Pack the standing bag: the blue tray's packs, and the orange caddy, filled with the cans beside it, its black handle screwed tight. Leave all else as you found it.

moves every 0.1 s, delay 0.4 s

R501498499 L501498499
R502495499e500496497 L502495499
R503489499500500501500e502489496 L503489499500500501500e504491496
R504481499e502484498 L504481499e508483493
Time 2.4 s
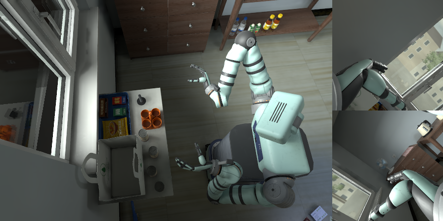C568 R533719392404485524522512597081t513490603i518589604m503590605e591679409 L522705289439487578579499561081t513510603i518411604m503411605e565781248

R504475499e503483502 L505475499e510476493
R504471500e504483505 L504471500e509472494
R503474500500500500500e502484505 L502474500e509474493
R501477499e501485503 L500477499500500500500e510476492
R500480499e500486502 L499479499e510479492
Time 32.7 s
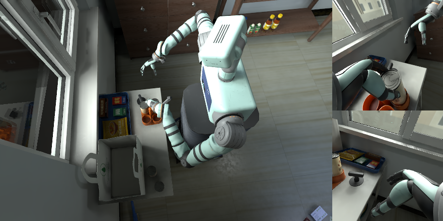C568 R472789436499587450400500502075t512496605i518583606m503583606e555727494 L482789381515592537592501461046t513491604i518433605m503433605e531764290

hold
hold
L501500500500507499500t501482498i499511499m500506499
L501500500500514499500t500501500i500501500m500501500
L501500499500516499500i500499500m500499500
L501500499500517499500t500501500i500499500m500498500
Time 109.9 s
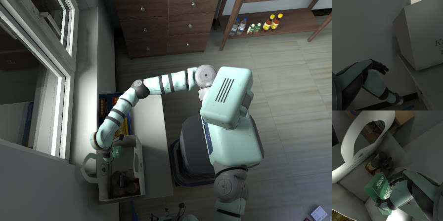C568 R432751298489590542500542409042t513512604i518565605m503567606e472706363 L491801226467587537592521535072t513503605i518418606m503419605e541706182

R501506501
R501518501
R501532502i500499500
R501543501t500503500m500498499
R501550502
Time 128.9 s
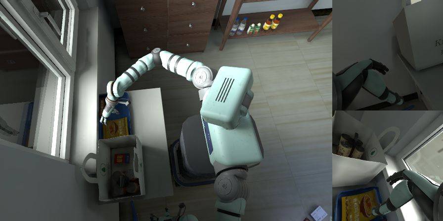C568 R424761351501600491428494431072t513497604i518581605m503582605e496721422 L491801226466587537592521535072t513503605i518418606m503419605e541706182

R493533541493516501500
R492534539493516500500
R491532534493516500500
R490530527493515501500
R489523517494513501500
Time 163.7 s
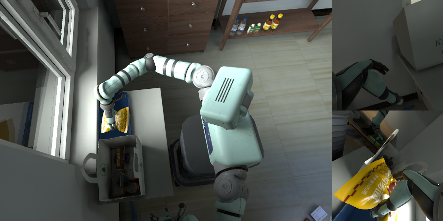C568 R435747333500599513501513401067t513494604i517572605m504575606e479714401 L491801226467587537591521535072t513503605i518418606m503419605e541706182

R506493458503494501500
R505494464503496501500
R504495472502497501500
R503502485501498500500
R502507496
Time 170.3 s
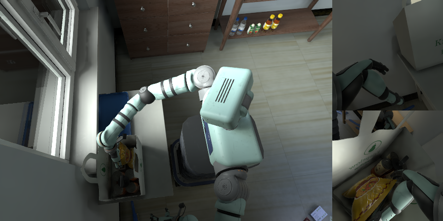C568 R436776298497597524515524404081t513477596i518601597m503601598e476725366 L491801225466587537591521535072t513503605i518418606m503419605e541706182

R505479520492514498500
R507487527492515498500
R507490530492516498500
R507493529491516497500
R507494528491516497500
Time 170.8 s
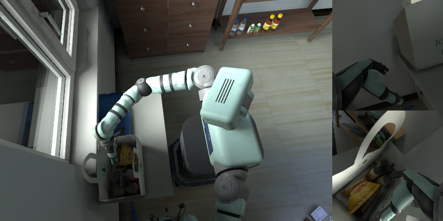C568 R437757302501598518503518402081t513477596i518601597m503601598e474718377 L491801225466587537592521535072t513503605i518418606m503419605e541706182

R506496528492515498500
R506497528492515498500
R506498527491516497500
R505500526491516497500
R505503525492515498500
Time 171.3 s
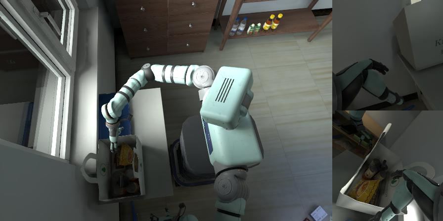C568 R440754317507600501474502404081t513477596i518601597m503601598e481722400 L491801225466587537592521535072t513503605i518418606m503419605e541706182

R505505525492515498500
R506508525492516498500
R506510525492516498500
R506513526491516498500
R507517526491516498500
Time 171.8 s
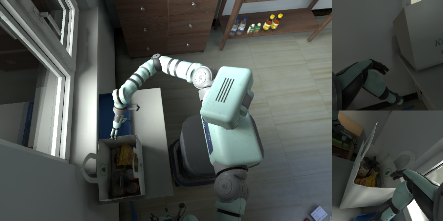C568 R443755331509598482446489417081t513477596i518601597m503601598e493727417 L491801226466587537592521535072t513503605i518418606m503419605e541706182

R507520527492516498500
R507522527492515498500
R508523526492515498500
R508522524493514498500
R506518519494512499500
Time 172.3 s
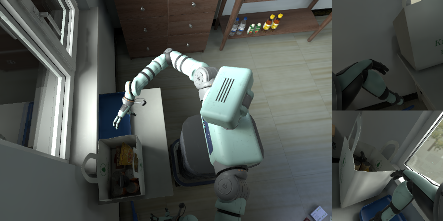C568 R446764344504593464422480440081t513477596i518601597m503601598e511732429 L491801226466587537592521535072t513503605i518418606m503419605e541706182

R505513513495510499500
R503507508497507499500
R501503503498504500500
R501501501499502500500
hold
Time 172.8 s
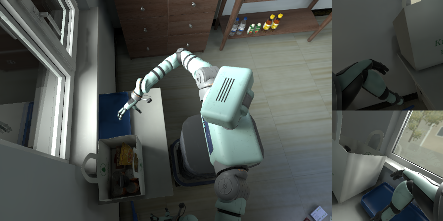C568 R449774356496588452410476464081t513477596i518601597m503601598e527739433 L491800226466587537592521535072t513503605i518418606m503419605e541706182

hold
R501498500
hold
R501498499
hold
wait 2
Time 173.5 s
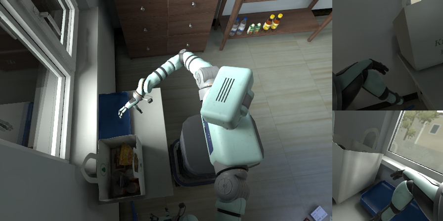C568 R449775356495587450408476468081t513477596i518601597m503601598e529740433 L491801226467587537592521535072t513503605i518418606m503419605e541706182

hold
hold
hold
hold
hold
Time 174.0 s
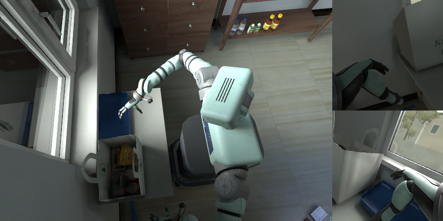C568 R449775356495587450408476468081t513477596i518601597m503601598e529740433 L491801226467587537591521535072t513503605i518418606m503419605e541706182

hold
hold
hold
hold
hold
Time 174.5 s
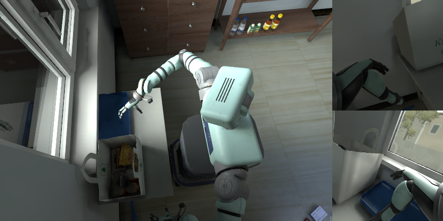C568 R449775356495587450408476468081t513477596i518601597m503601598e529740433 L491801226467587537591521535072t513503605i518418606m503419605e541706182

done
